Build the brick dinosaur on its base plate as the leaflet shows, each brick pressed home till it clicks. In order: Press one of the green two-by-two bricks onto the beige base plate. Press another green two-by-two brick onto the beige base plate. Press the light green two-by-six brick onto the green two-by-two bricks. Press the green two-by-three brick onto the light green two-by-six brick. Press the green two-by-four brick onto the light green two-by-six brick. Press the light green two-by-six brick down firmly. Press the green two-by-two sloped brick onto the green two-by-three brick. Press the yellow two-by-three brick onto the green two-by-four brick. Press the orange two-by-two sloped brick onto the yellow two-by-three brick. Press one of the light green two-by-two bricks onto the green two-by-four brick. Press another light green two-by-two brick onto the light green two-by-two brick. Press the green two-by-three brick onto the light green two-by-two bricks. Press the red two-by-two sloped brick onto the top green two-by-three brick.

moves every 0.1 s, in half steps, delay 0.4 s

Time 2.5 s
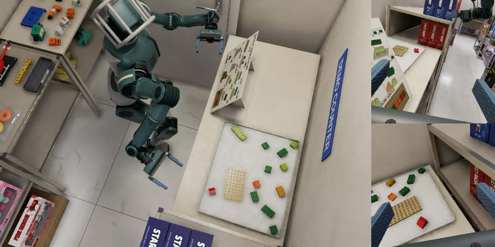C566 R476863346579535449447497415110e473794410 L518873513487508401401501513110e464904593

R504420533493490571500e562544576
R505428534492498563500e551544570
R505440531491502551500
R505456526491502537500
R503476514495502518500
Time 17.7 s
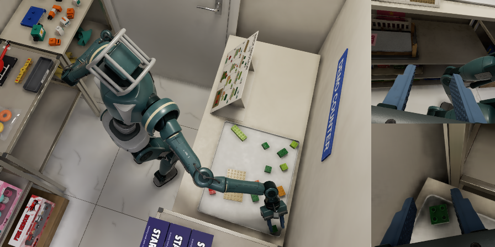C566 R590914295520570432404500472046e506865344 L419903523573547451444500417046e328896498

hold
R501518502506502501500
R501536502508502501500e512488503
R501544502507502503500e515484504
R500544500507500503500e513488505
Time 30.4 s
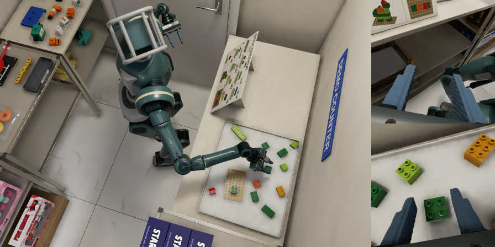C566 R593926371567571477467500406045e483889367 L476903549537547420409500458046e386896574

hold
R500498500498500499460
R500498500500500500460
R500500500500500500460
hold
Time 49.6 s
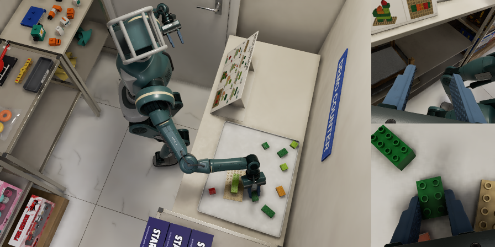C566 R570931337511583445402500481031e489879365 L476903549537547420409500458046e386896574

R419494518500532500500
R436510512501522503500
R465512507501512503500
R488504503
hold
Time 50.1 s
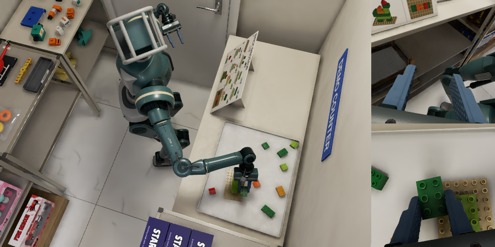C566 R553916341495583444401501510031e482868357 L476903549537547420409500458046e386896574

hold
R504508502
R505516504
R503518503500498500500
R499516502
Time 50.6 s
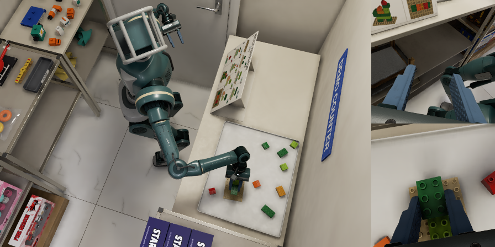C566 R545917343489583445402500521031e478865355 L476903549537547420409500458046e386896574

hold
R500504500
hold
hold
R500510500
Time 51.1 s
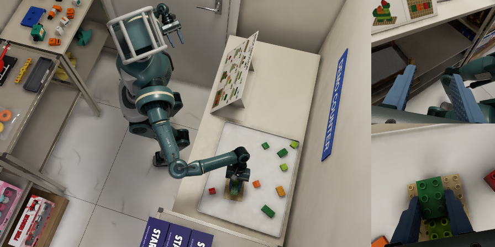C566 R545921343489583445402500520031e479867355 L476903549537547420409500458046e386896574

R500520500503500499500
R502526501504500500500
R501528503506500500500
R501528503
R499526502504500500500
R500514500502500501500
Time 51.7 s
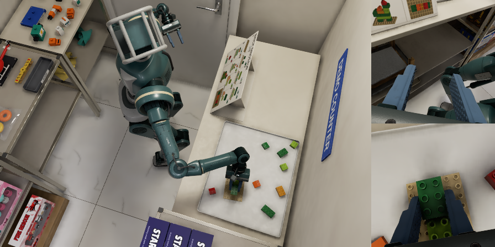C566 R545922343489583445402501520031e478867355 L476903549537547420409500458046e386896574

R500502500499500502500
R500500500
hold
hold
R500500500500500500515
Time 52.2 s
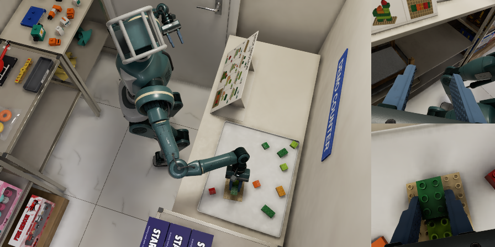C566 R545922343489583446402501520031e479868355 L476903549537547420409500458046e386896574

hold
hold
hold
hold
hold
R506470496497492501500
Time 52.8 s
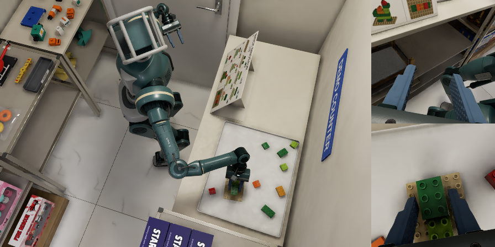C566 R545922343489583446402500520045e479868355 L476903549537547420409500458046e386896574

R515444489497484501500
R534444475496474500500
R551464463493466501500
R559484458493462501500
R558496460494460500500
R554504464493462497500
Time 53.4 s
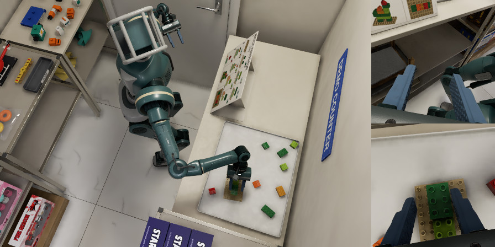C566 R548914342493582443401500512046e478865355 L476903549537547420409500458046e386896574

R552508465493462497500
R553512466493460497500
R553514466493460497500
R553518468493460497500
R553520468493462495500
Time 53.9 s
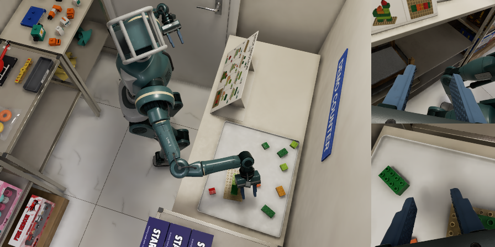C566 R564912330516578439403500474046e480865355 L476903549537547420409500458046e386896574

R556524465493462495500
R556530465495462496500
R550536469495466496500
R540536478496474494500
R523524488497486497500
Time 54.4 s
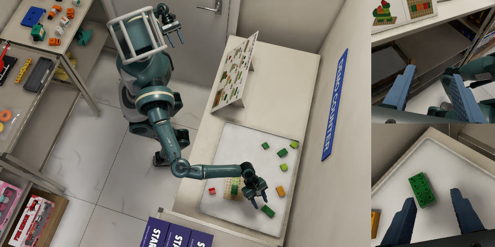C566 R577916323537574444417500445046e481866356 L476903549537547420409500458046e386896574

R508510497
hold
hold
hold
R500518500502500501500
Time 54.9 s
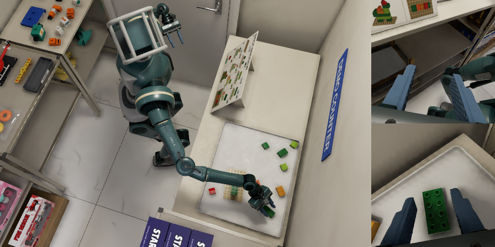C566 R587923317552570451432500427046e486872360 L476903549537547420409500458046e386896574

R502536501
R503546503500498500500
R502540501
R500524500
hold
hold
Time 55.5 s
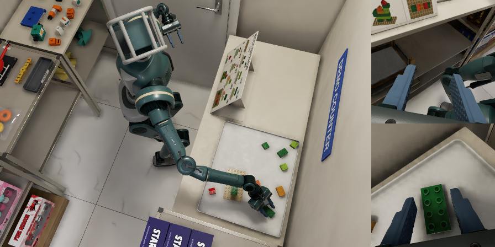C566 R587929317551571452432500427046e487874361 L476903549537547420409500458046e386896574

R499500502500500500460
R500500500500500500460
R500500500500500500460
R500500500501500498465
hold
hold
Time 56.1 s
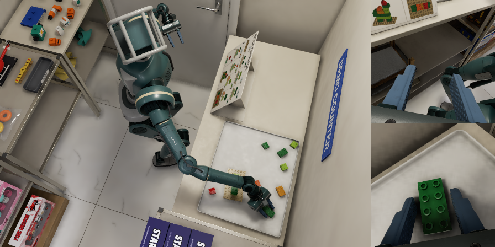C566 R587933317552571452432500427044e488876363 L476903549537547420409500458046e386896574

hold
hold
R493470506499508502500
R484442513501518503500
R469434526500528500500
R458446539500536500500
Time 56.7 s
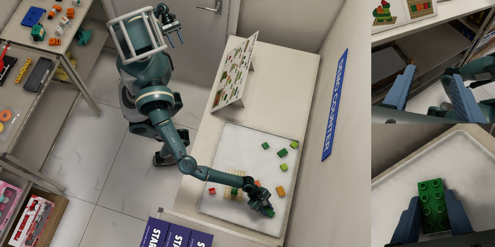C566 R587933317552570452432500427031e488876363 L476903549537547420409500458046e386896574

R453460545500538500500
R451470544500538500500
R451478544500540500500
R453480545500540500500
R452484547500540500500
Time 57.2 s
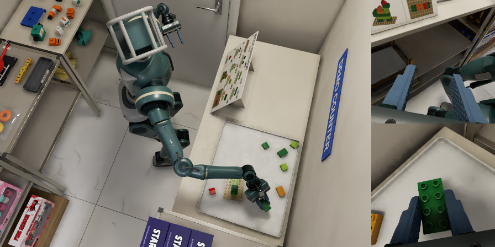C566 R580919323540571442417500444031e484871359 L476903549537547420409500458046e386896574

R452486547500540500500
R451490549502538501500e515502506
R448492552501538503500e516492504
R444494556501540503500e516490504
R442498560500538500500e514490504
